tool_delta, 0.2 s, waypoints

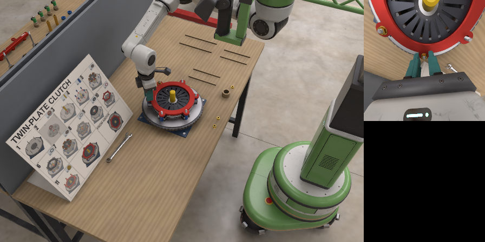R -143 1140 1036, 0 100 0, 36 0 -93, 23. Base. Camera 1250, 0 79 62, 100 0 0

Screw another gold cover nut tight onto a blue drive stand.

R500500500500500505477 B500500500
